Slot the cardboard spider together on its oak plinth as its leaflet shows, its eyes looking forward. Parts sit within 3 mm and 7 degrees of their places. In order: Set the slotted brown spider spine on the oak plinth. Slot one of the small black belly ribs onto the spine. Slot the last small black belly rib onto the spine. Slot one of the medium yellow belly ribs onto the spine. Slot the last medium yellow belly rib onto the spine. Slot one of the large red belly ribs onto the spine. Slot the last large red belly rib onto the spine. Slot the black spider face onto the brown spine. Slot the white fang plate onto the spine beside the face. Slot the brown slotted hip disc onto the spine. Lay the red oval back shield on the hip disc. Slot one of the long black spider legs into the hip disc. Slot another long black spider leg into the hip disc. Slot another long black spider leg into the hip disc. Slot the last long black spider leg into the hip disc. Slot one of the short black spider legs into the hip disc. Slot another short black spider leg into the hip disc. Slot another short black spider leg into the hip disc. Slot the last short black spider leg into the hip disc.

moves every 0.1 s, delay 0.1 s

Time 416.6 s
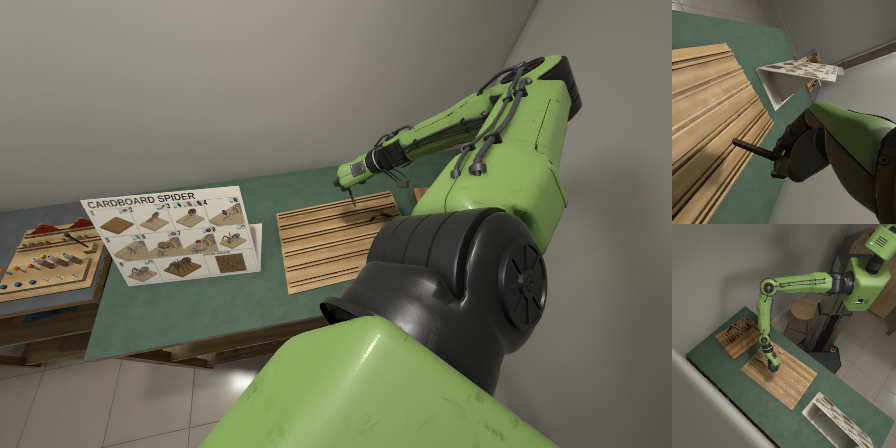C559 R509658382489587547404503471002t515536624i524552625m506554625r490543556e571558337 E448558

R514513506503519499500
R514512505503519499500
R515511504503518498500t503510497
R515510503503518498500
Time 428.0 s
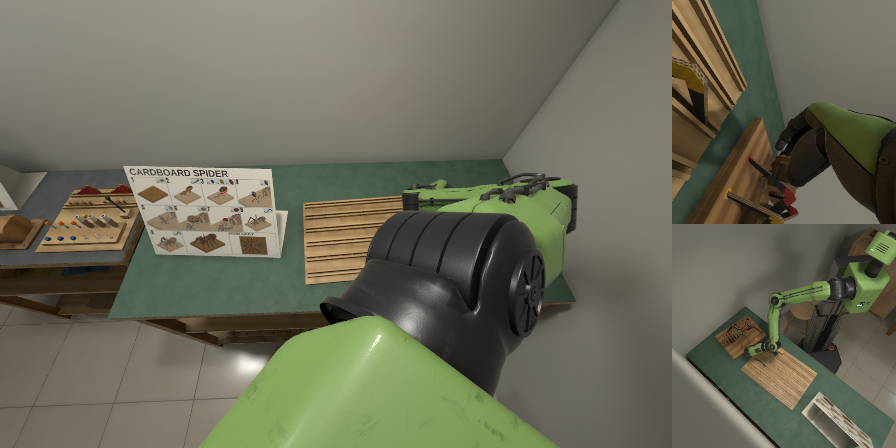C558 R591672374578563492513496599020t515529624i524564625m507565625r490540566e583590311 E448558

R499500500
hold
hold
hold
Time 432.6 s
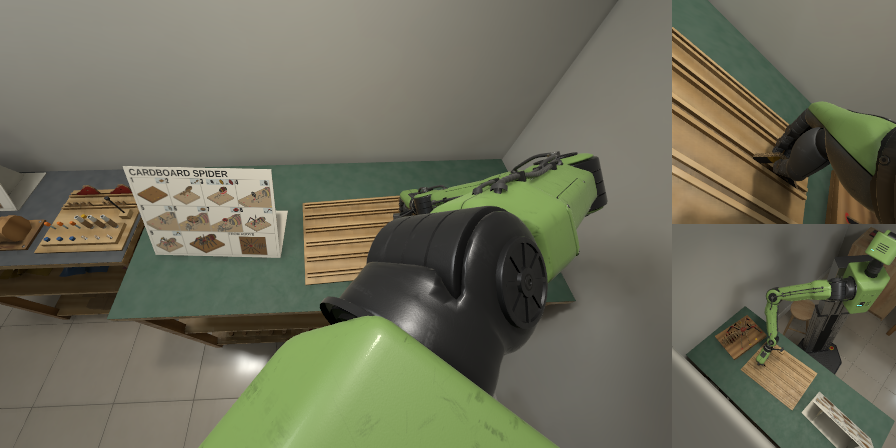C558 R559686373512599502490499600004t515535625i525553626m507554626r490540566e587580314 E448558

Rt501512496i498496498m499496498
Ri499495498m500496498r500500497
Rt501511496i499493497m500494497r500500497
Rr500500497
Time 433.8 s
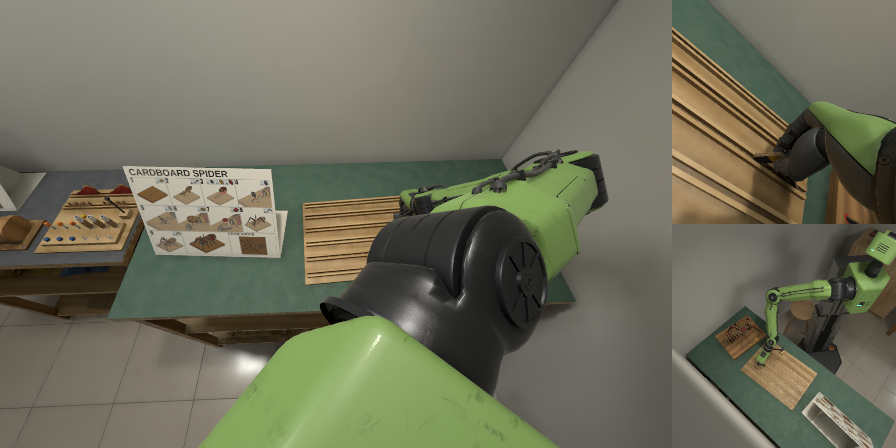C559 R559685373512599502490500600002t515537624i523554625m506554625r490541557e587580314 E448558

R500481499e500483498
R500485499m500495498r500501499e500486499
R500492500e500493500
R500498500
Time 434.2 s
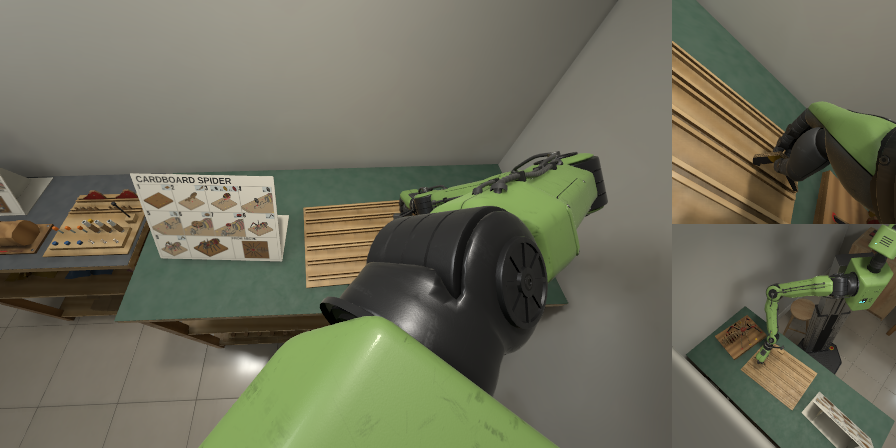C558 R559686373512599502490499600002t515537624i524554626m507554625r490542556e587580314 E448558

hold
hold
hold
R499497506503505500500
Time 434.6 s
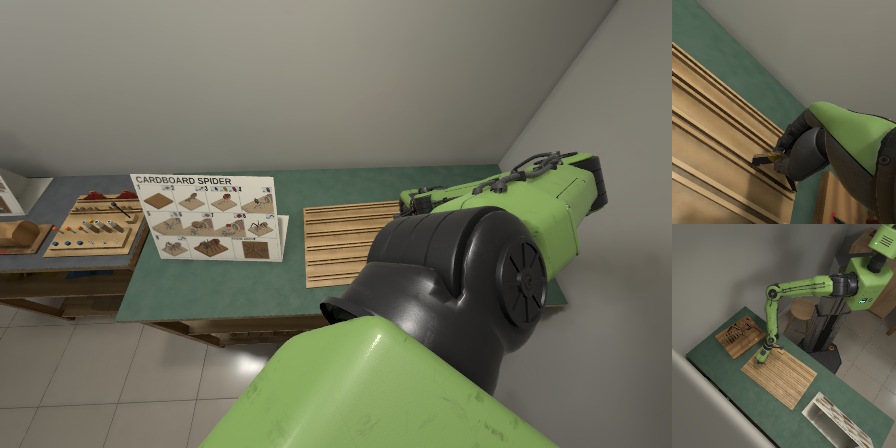C559 R559686373512599502490500600002t515537624i524554626m507554625r490543556e587580314 E448558

R499494512505510500500
R500492516507514500500
R500490518508516501500
R499488519509517501500
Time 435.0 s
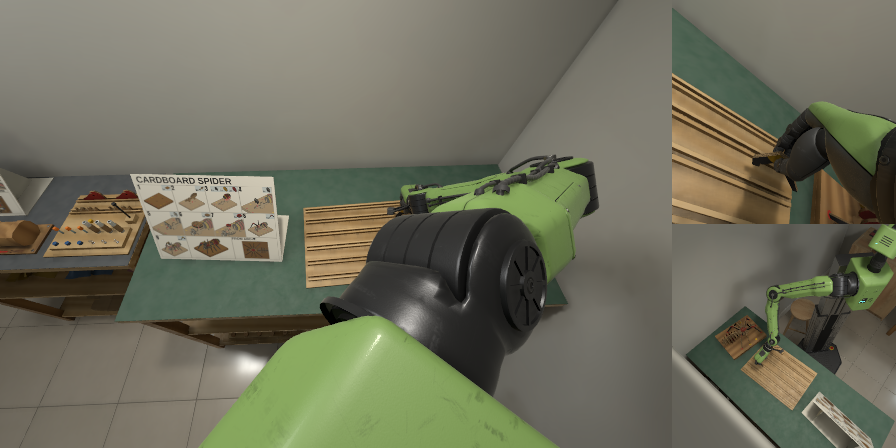C559 R559683379513599507507492599002t515537624i524554626m507554625r490543556e586582314 E448558

R499487518509517501500
R500486517509516501500
R501485516509516501500
R501484515509517501500
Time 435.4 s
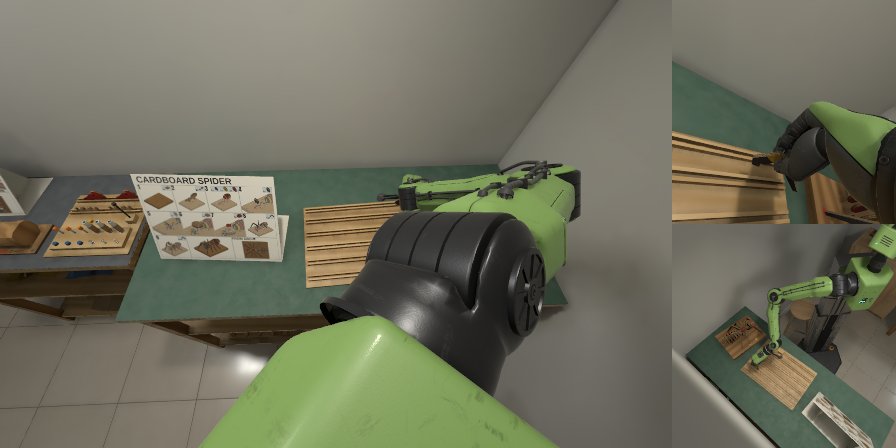C559 R559678387514598517531480593002t515537624i524554626m507554625r490543556e584586315 E448558

R501483514509517501500
R501482513509516501500
R501482512509516501500
R501482510509516501500
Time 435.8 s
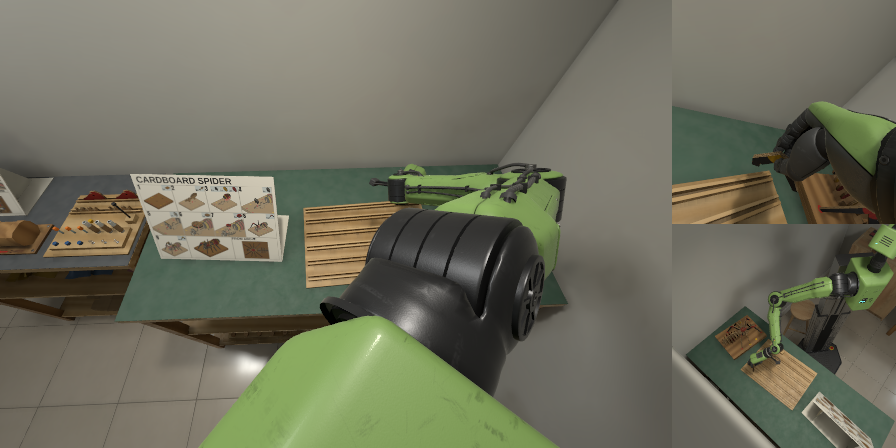C559 R560670393517595526553469579002t515537624i524554626m507554625r490543556e580589316 E448558

R501481508509516502500
R501480507509516502500
R501480506509516502500
R501480505509516502500
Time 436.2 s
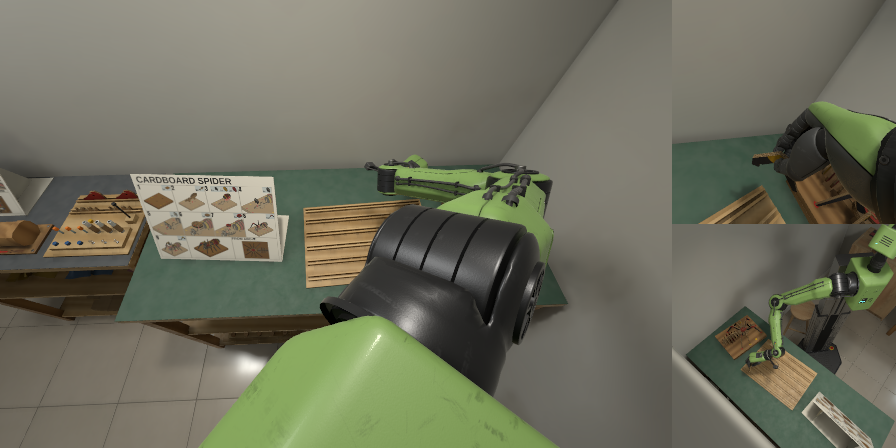C559 R561662397522592533571462559002t515537624i524554626m507554625r490543556e577592318 E448558

R500480504509516502500
R500481503508515501500
R501482502507514501500
R501485501506511501500
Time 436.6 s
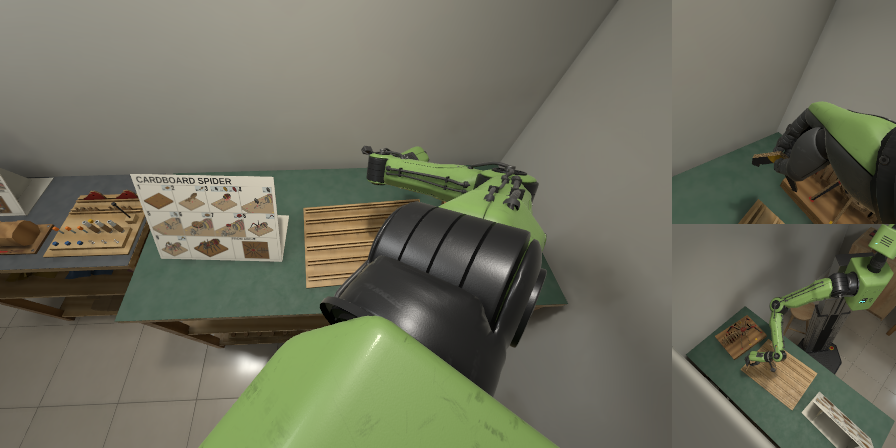C559 R561654399528588539583458535001t515537624i524554626m507554625r490543556e573594320 E448558

R500489500505508501500
R500494500
R501498500501502500500
hold
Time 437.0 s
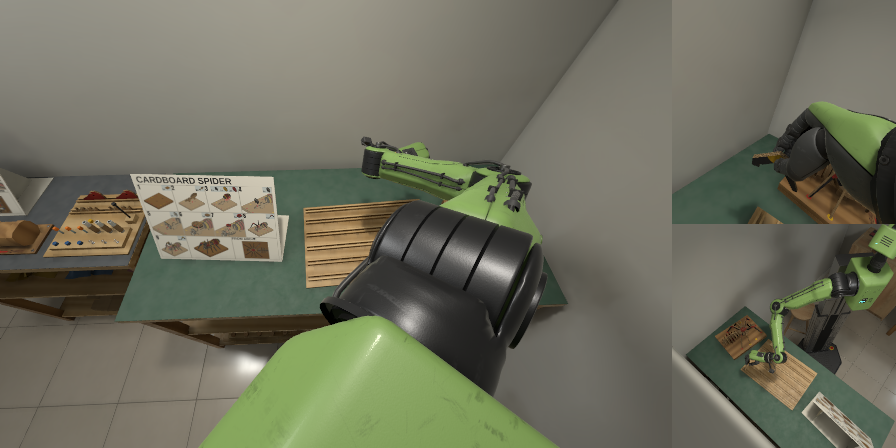C559 R561650399531586541587457524002t515537624i524554626m507554625r490543556e571595322 E448558

Rt500510497m499494497
B500500499
B500500493
B500500481
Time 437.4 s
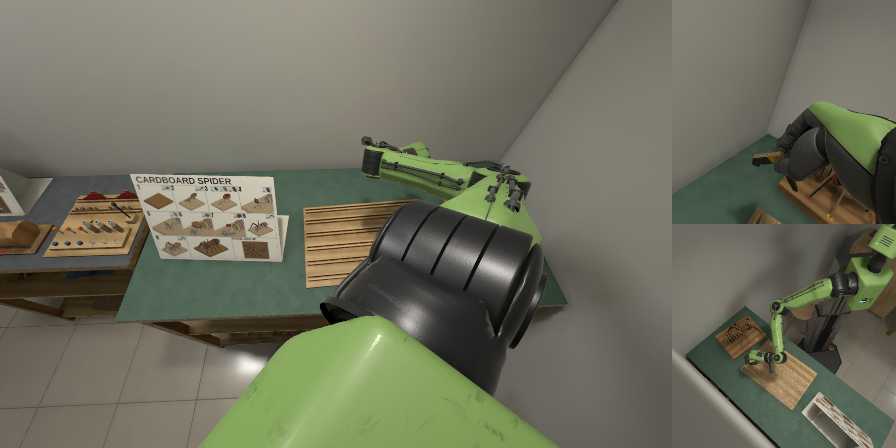C559 R561650399531586541587457524002t515537624i524553626m507554625r490543556e571595322 E448558

B500500467
R501500499 B500500455
R502500499 B500500444
B500500436
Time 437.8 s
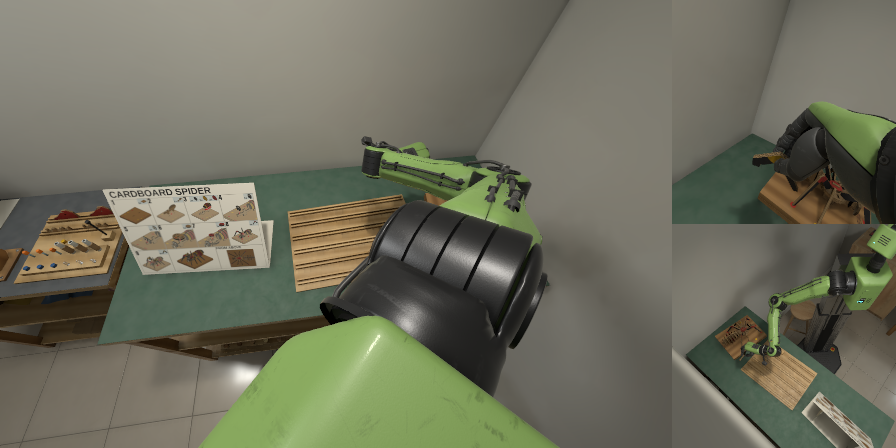C559 R561650399531586541587457524002t515537624i524553626m506554625r490543556e569595323 E448558

B500500430
B500500426
B500500425
R501500499 B500500426
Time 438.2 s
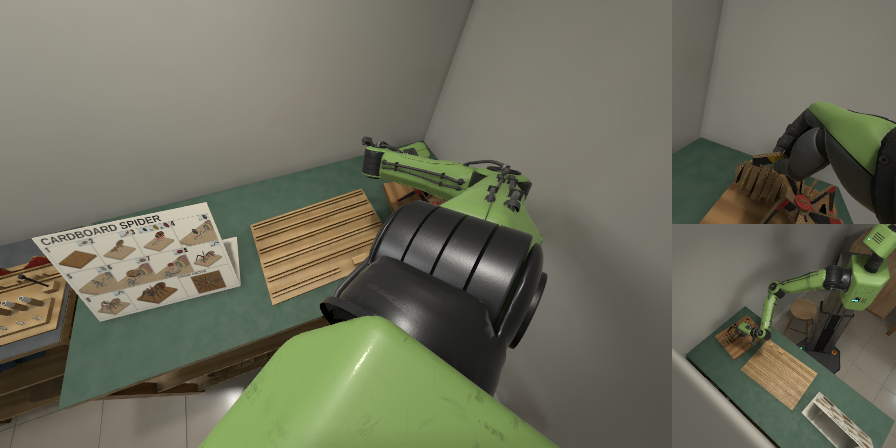C559 R562650399531586541587457524002t514537624i524553626m506554625r490543556e568595323 E448558

B500500430
B500500438
R499499500 B500500446
R498499500 B500500456
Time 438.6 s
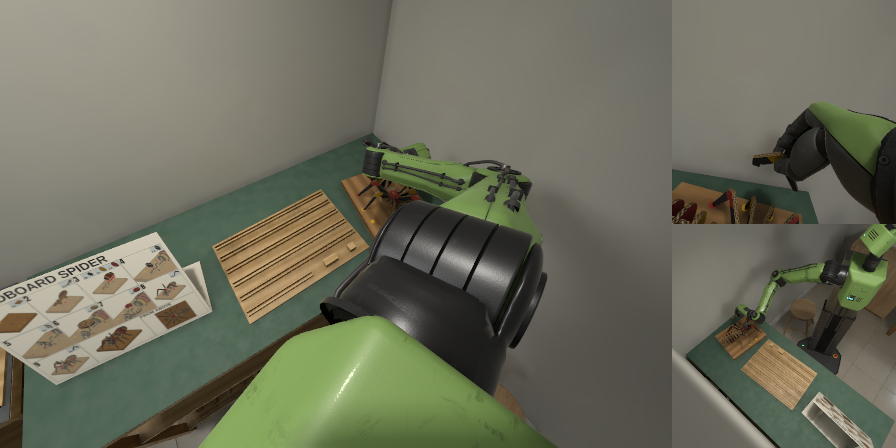C559 R562651399531586541587457524002t514537624i524553626m506554625r490543556e569595323 E448558

B500500469
B500500482
R498499500
hold
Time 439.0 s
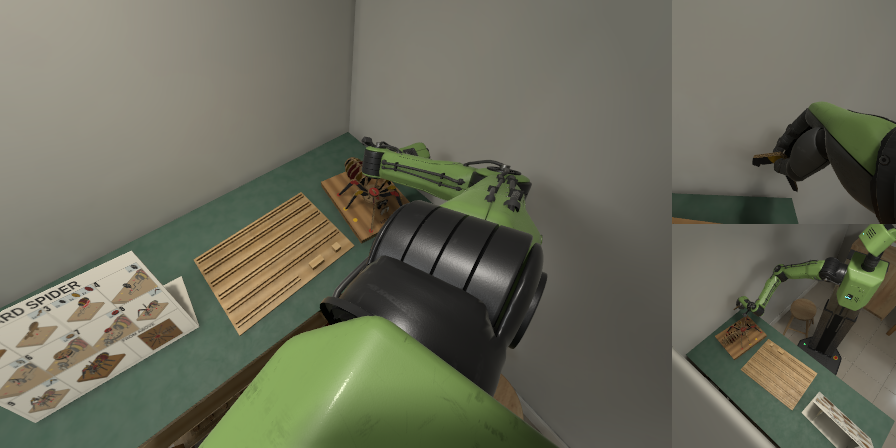C558 R561650399531586541587457524002t514537624i524553626m506554625r490543556e571595322 E448558

hold
hold
hold
R495499496502504503500
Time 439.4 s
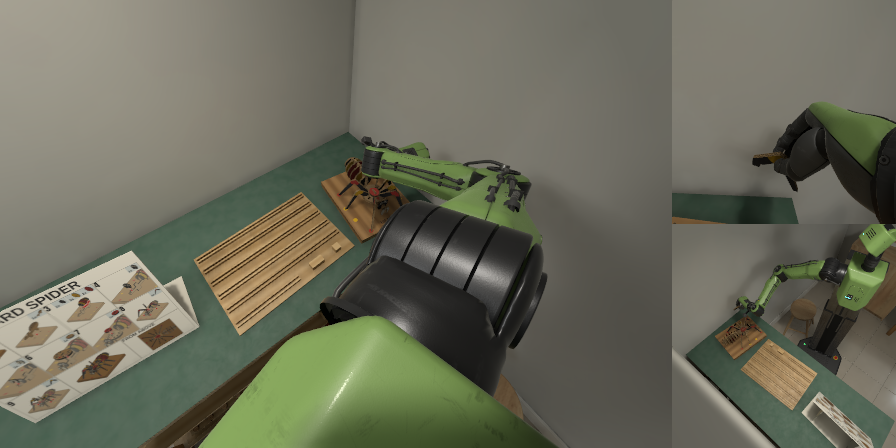C559 R561650399531586541587457524002t514537624i524553626m506554625r490543556e571595322 E448558

R489499493505509506500
R485499492506512507500
R483499492506514508500
R483500494506515509500
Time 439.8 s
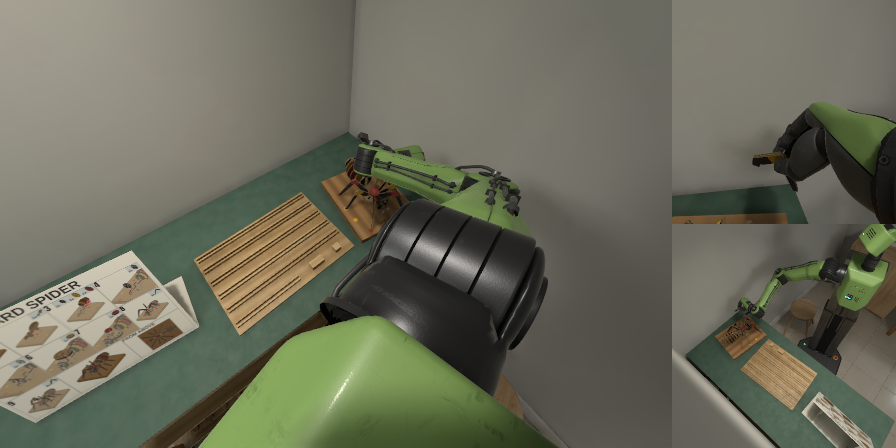C559 R556650396529585543593464509002t514537624i524553626m506554625r490543556e568598322 E448558

R483501497505515509500
R483502500503516509500
R482503503502516509500
R482505506500516509500
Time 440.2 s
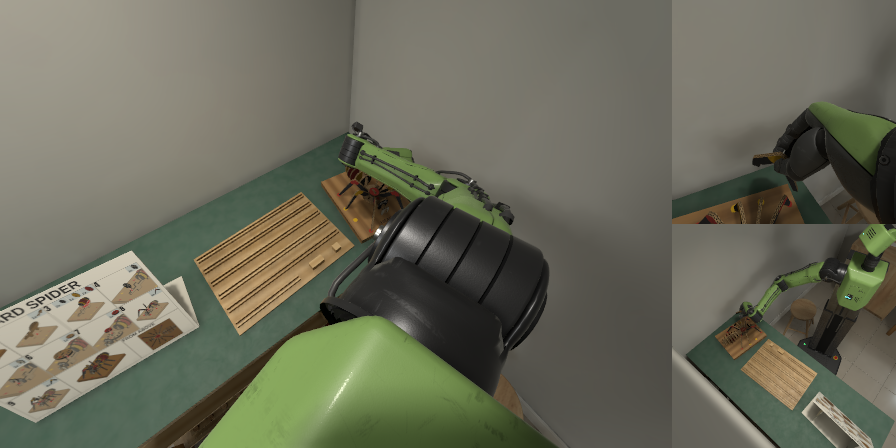C558 R549651396528586542596477484002t514537624i524553626m506554625r490543556e558605323 E448558

R483507507499516508500
R483508508499516508500
R483508509498516508500
R483510508497516509500
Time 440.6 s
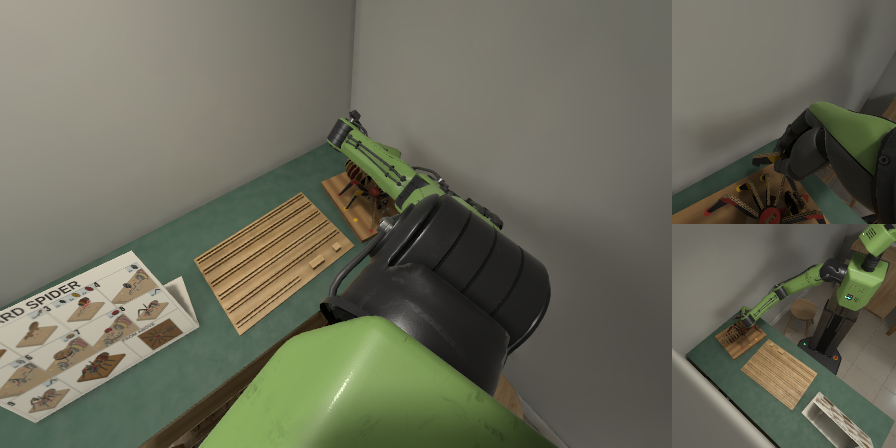C559 R541654399526590534592489461002t514537624i524553626m506554625r490543556e544607328 E448558

R482513505496515508500
R480518496497515507500
R478523488497515505500
R478525479499511501500
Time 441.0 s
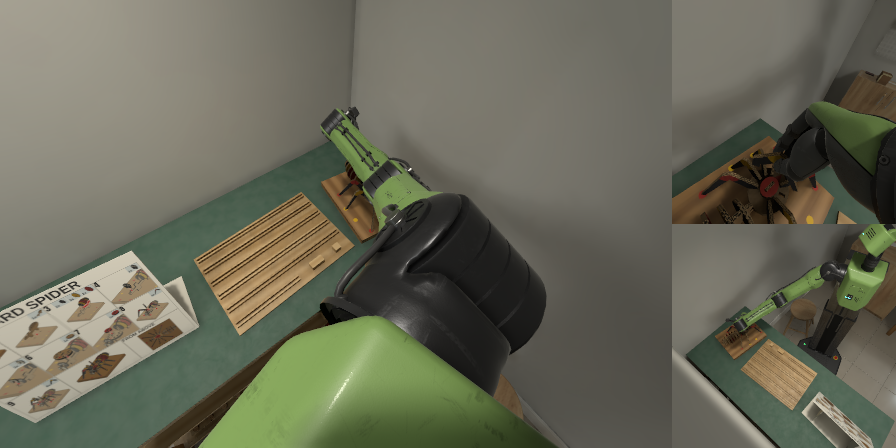C559 R533661398522595524581496441002t514537624i524553626m506554625r490543556e527605334 E448558

R479524474501506499500
R484520475502503498500
R490514480502501498500
R495508488
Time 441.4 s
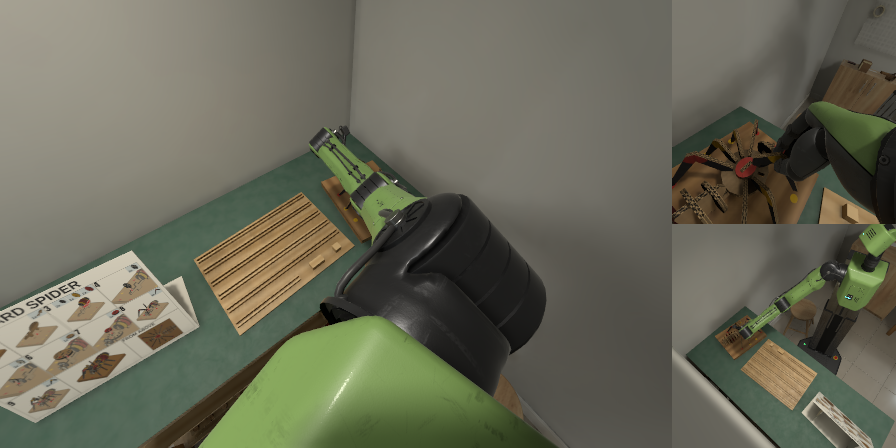C558 R525670388526594523575495434002t514537624i524553626m506554625r490543556e521609330 E448558

hold
R499500500
hold
R500500500
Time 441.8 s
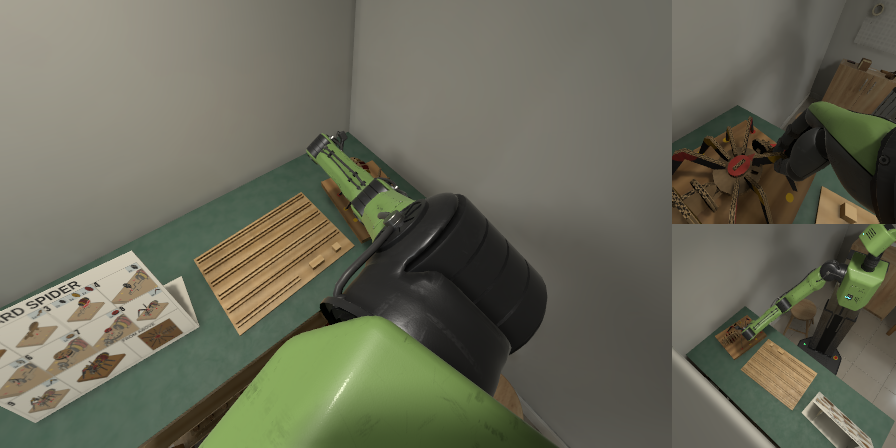C559 R524672386526594523575495434002t514537624i524553626m506554625r490543556e521612328 E448558

R500504500e500504500
R500510500e500510500
R500512500e500513500
R499508500e500508500
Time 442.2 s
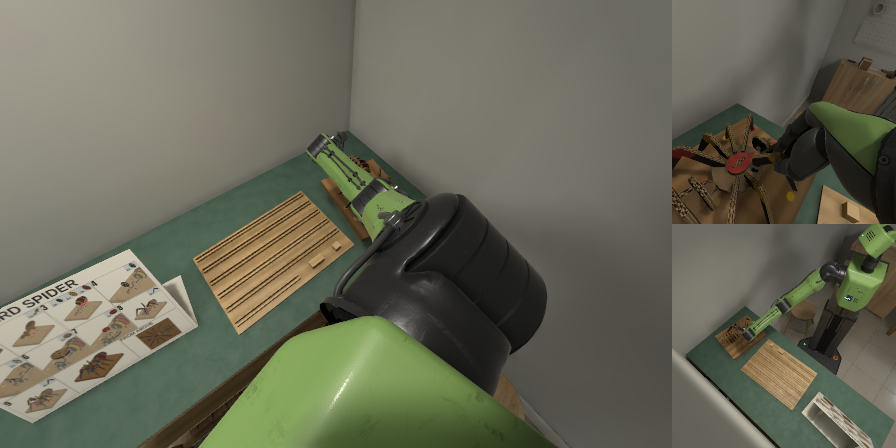C558 R524672386526594523575495434002t514537624i524553626m506554625r490543556e521611328 E448558

R500502500
hold
hold
hold
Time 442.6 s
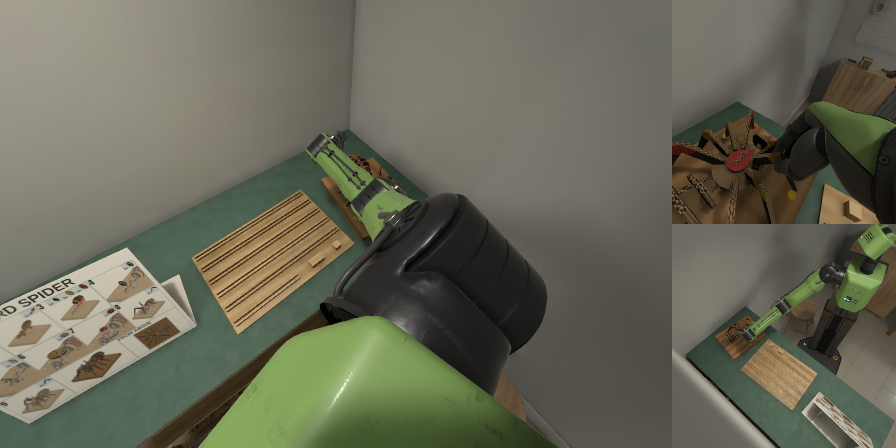C558 R524672386526594523575495434002t514537624i524553626m506554625r490543556e521612328 E448558

hold
R500500501500501500500
hold
hold
R499500500
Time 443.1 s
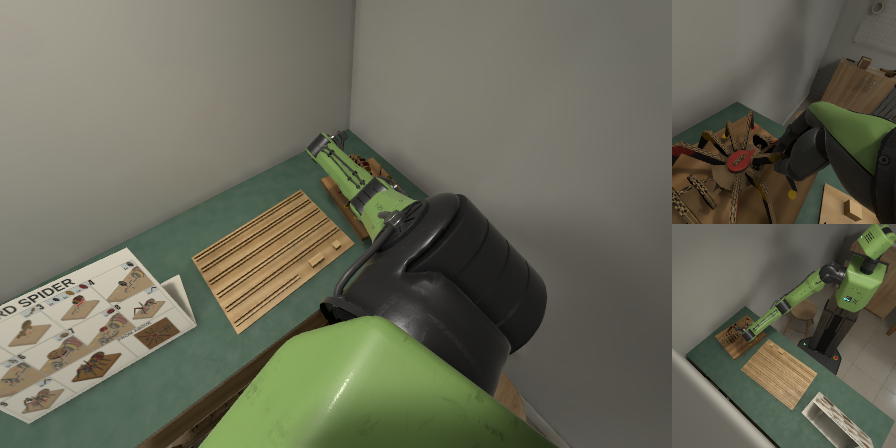C559 R524672387526594523575495434002t514537624i524553626m506554625r490543556e521611328 E448558

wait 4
Rt502511497i499495498
R501500500
hold
hold
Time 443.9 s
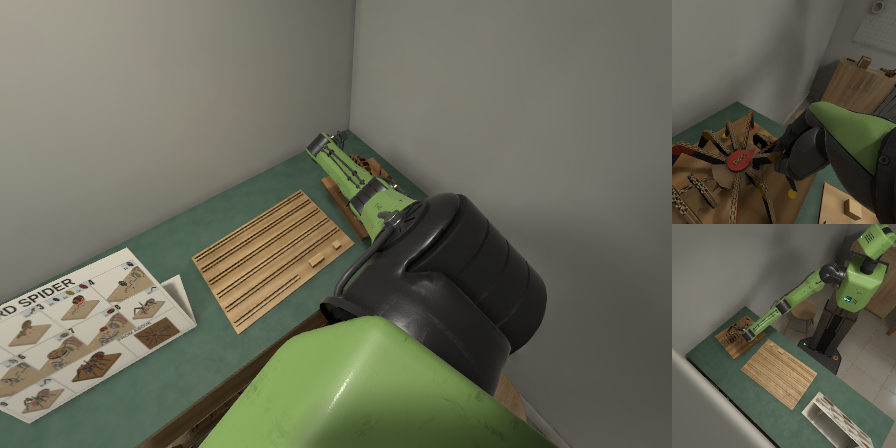C559 R524672387526594523575495434002t515537624i524554626m506554625r490543556e521611329 E448558

hold
R499500499500499500500
R499500499500498500500
hold
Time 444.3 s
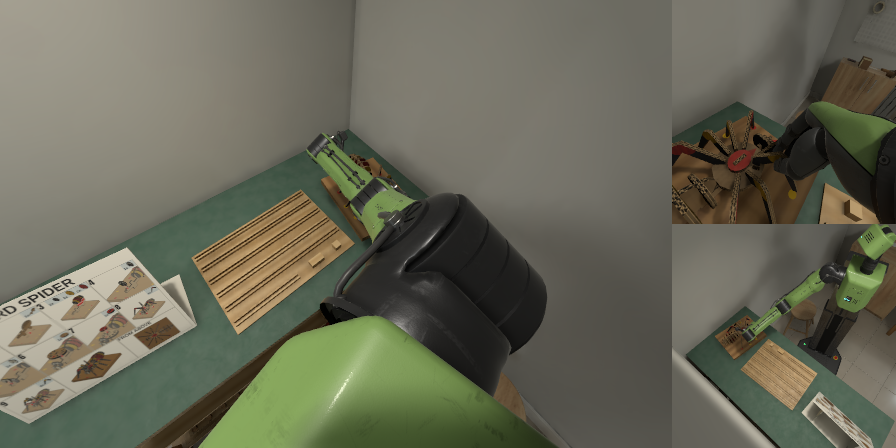C559 R524672387526594523575495434002t515537624i524554626m506554625r490543556e521611328 E448558

hold
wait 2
R500500500500499500500
hold
hold
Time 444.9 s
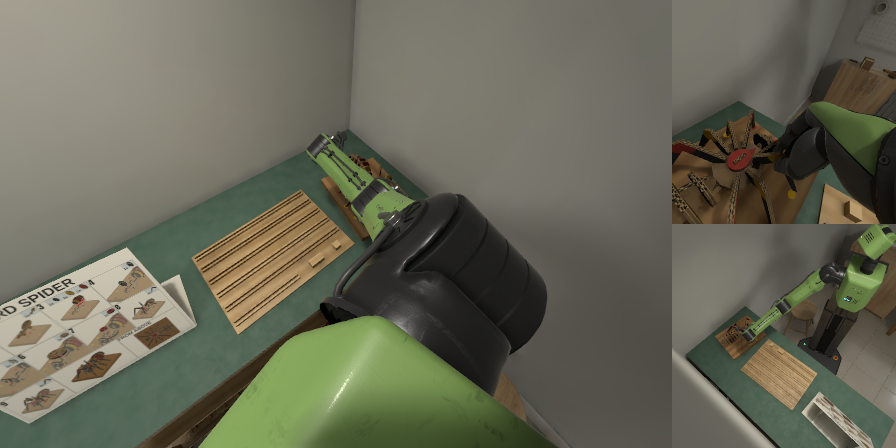C559 R524672387526594523576495435002t515537624i524554626m506554625r490543556e522612328 E448558

hold
R499504500e500504501
R499509500e499510501
R500512500e500512500
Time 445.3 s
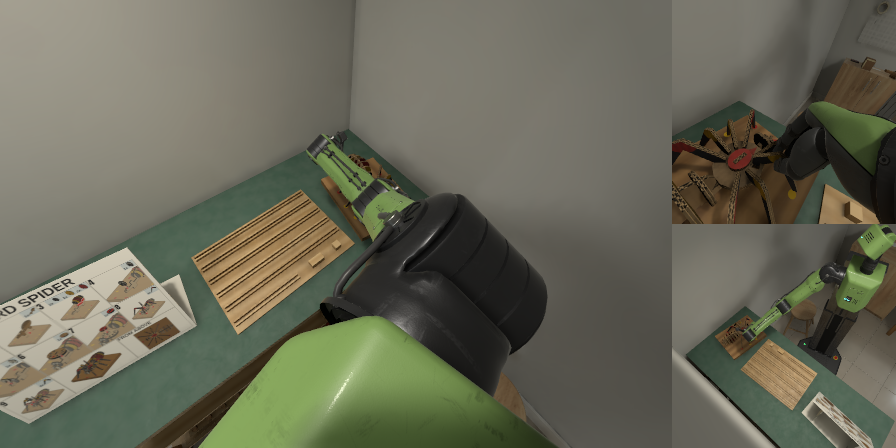C558 R524672387525594524576495436002t515537624i524554626m506554625r490543556e522612328 E448558

R500508500e500509500
hold
hold
hold
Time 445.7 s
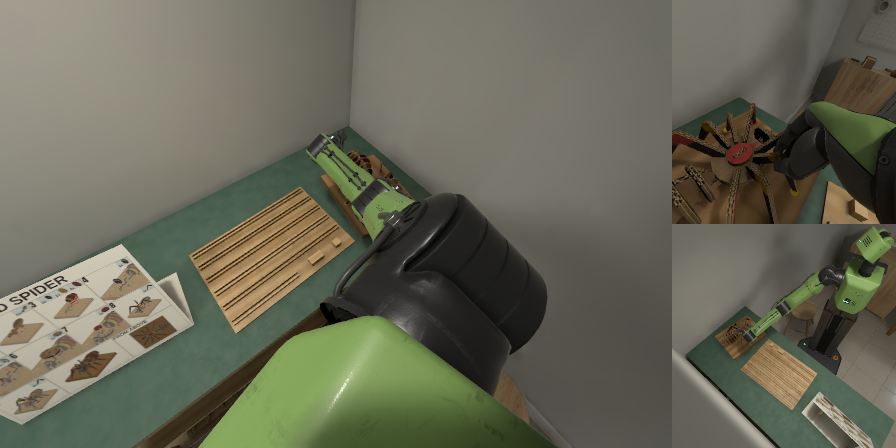C559 R524672387526594523576495436002t515537624i524554626m506554625r490543556e522612328 E448558

R500500500
hold
R500501500
R500503500e499503500
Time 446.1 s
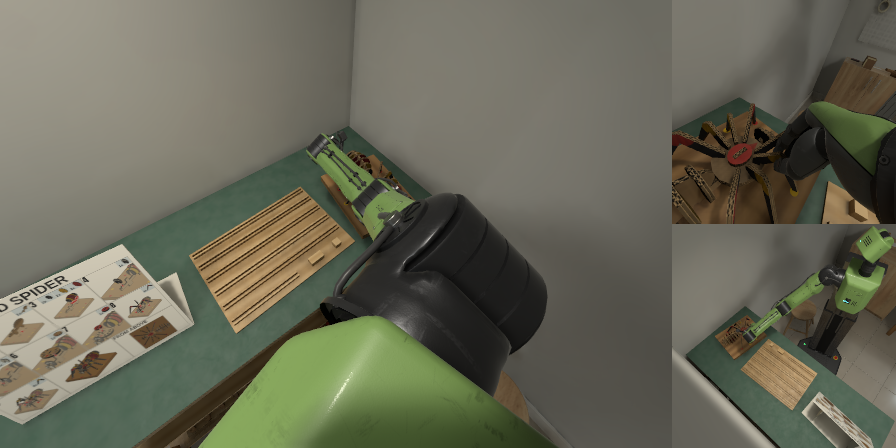C559 R524672387525594523576495436002t515537624i524554626m506554625r490543556e522612328 E448558

R499506500e499506500
R499505500
Rt500510496
hold
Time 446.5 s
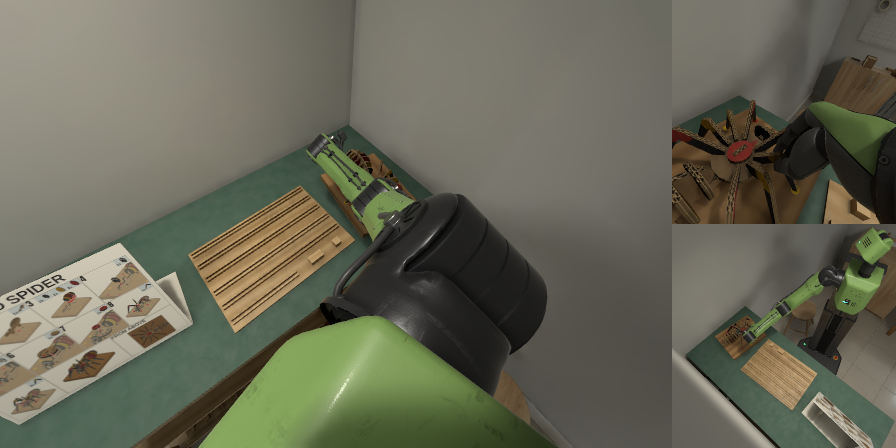C559 R524672387525594523576495436002t515537624i524554626m506554625r490543556e522612328 E448558

hold
hold
Rt500510497i499495498m499495498
Rt500504499i500498499m500498499
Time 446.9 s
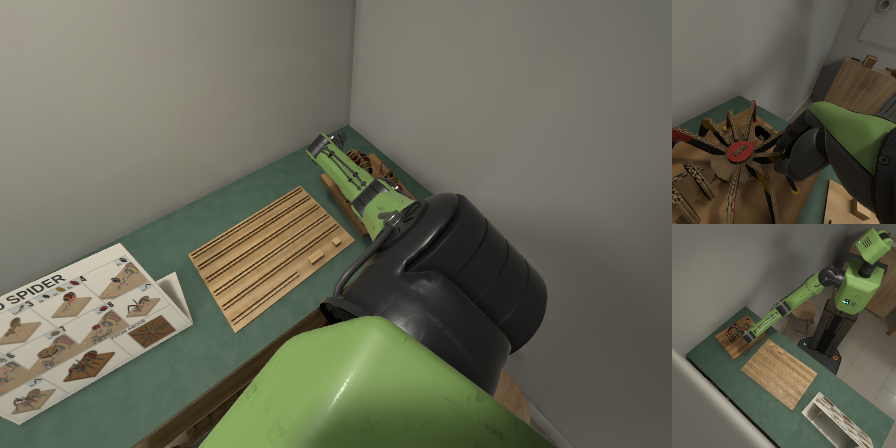C558 R524672387525594524576496436002t515537624i524554625m506554625r490543556e522612328 E448558

Rt500499500i500501500m500501500
Rt500498500i500502500m500502500
Rt500497500i500503500m500503500
Rt500497500i500503500m500503500
Rt500498500i500505500m500504500r500499502
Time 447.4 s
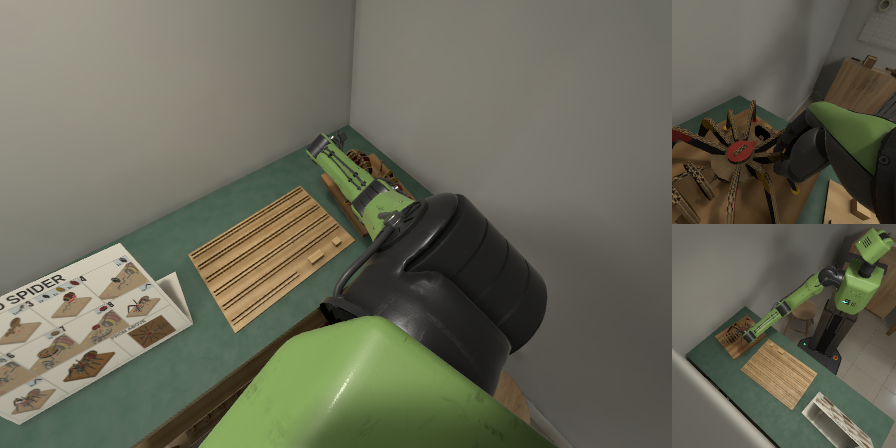C559 R524672387525594523576496436006t515535624i524556625m506556625r490543556e522612328 E448558

Rt501500500r500499505
Rr500498506
Rm500501500r500498506
Rr500499505
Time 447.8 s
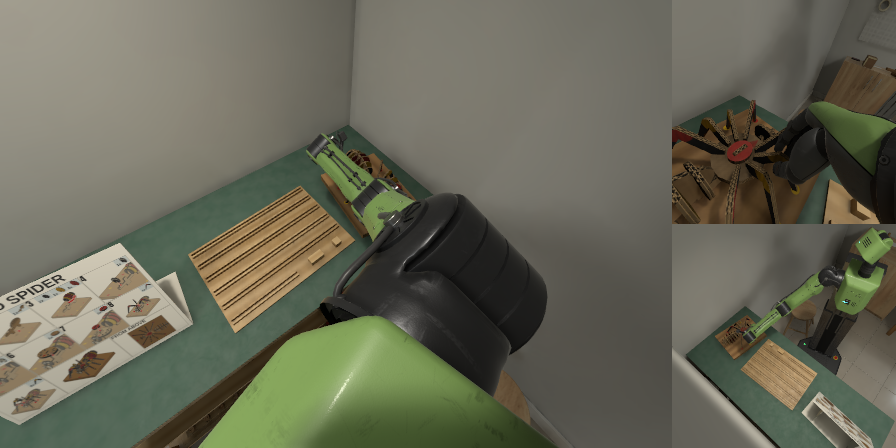C559 R524672387525594523576496436012t515533624i524560625m506560625r490541560e522612328 E448558

hold
hold
R500498500r500500501
R500493500e500494500
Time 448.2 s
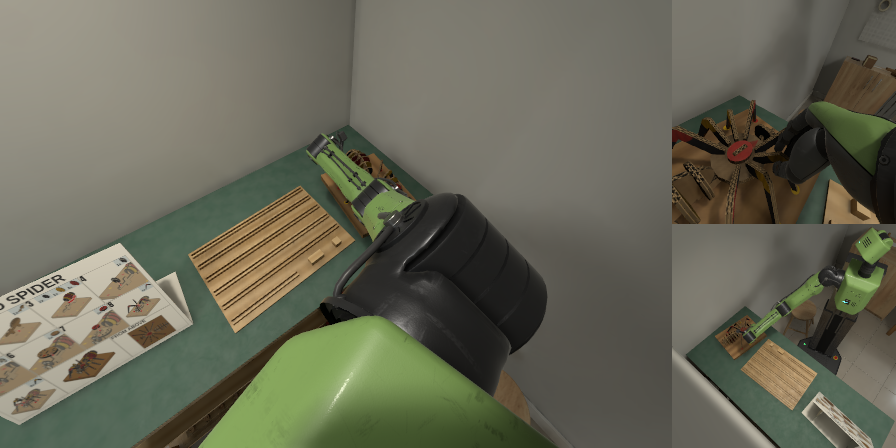C559 R524672387525594523576496436012t515534624i524561625m506560625r490540565e522612328 E448558

R500485500e500485500
R500479500e500479500
R500479499e500479500
R500484499e499482500
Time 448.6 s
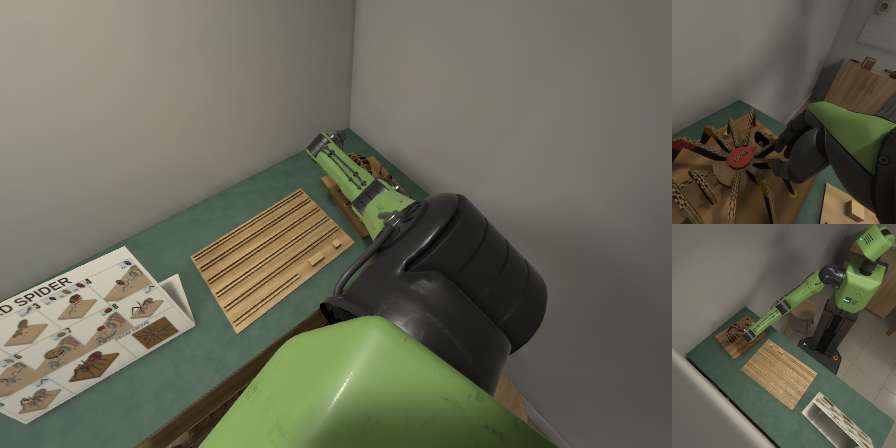C559 R524671387525594523576495436012t515534624i524561625m506560625r490540566e522612328 E448558

R500492499
hold
hold
hold
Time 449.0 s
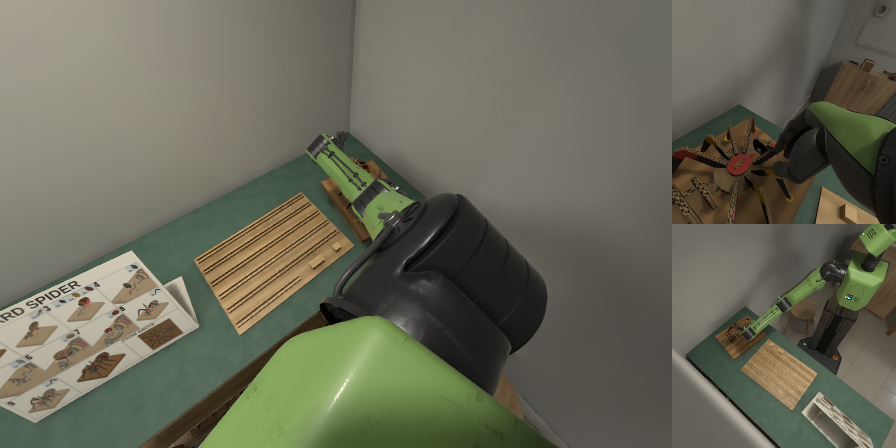C558 R524672387526594523576495436012t515534624i524561625m506560625r490540566e522612328 E448558

hold
R488493506502500503500t500496500i500504500m500504500
R476487513505500505500t500491500i500509500m500509500
R468482517507499507500
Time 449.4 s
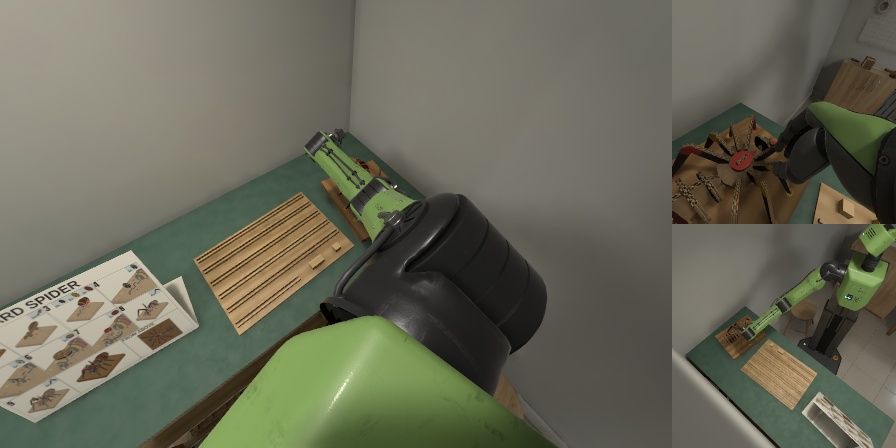C558 R521670389523594525576499436016t515532624i524563625m506562625r490540566e521611328 E448558

R464479518508499508500
R462477519508499509500
R462476519508498509500
R462475518508498509500
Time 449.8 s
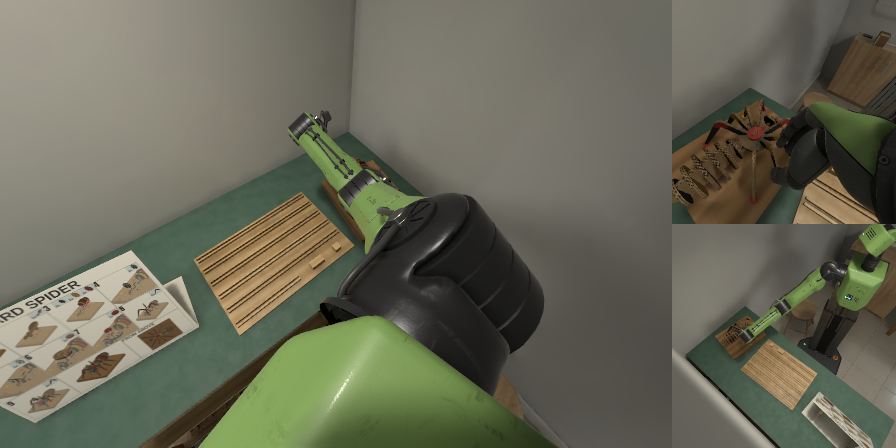C559 R505661397511592537576516438029t515525624i524569625m506569625r490540566e514608331 E448558

R463475516508499509500
R467476515508499509500
R471479513507499508500
R476483510505499506500
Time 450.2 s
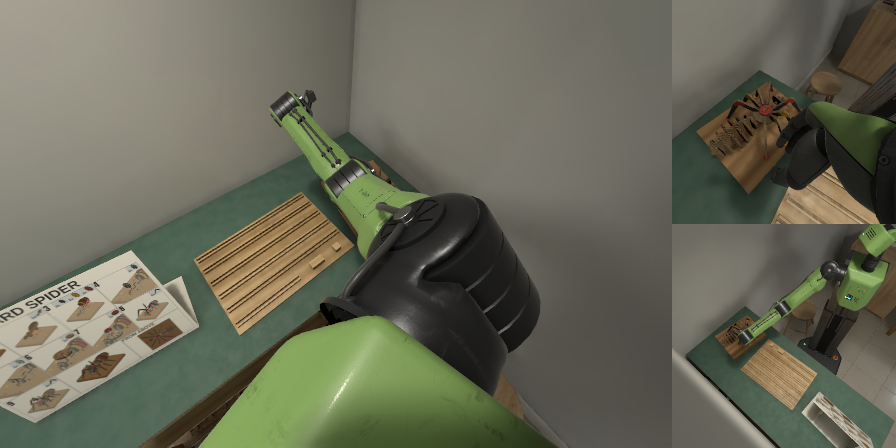C559 R490650404498588547574533442030t515525624i524569625m506569625r490540566e508604334 E448558

R482486507504499505500
R490492504
hold
hold
